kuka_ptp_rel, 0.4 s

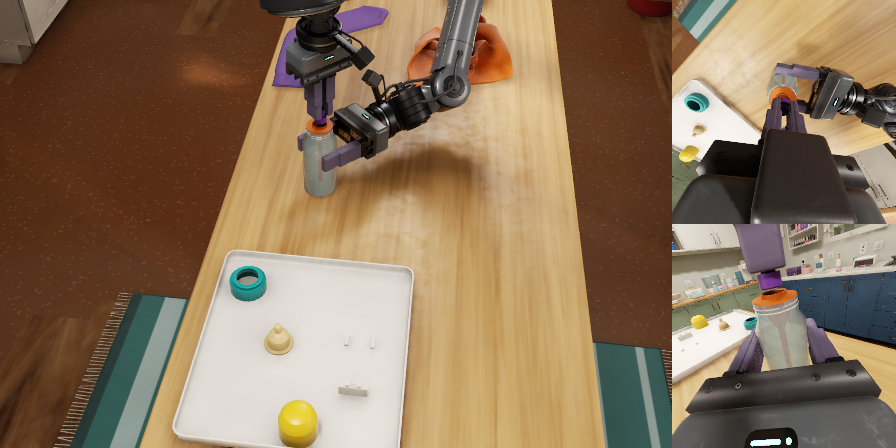R joints 22 25 -99 74 52 14 -134, 402 15 85, 70 71 0, 71 -70 0, 58. L joints 82 10 -108 96 -72 -10 131, 396 8 171, 0 0 -100, -71 -71 0, 12. Torso joints 685. Camera 235 1058 947, 9 -71 -70, -99 -13 0

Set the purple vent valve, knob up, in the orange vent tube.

R: GRIP(51.9)
L: PTP_REL {A1 -1.02, A2 -0.22, A3 -0.65, A4 -1.23, A5 0.92, A6 -0.67, A7 -1.00}
L: GRIP(7.6)
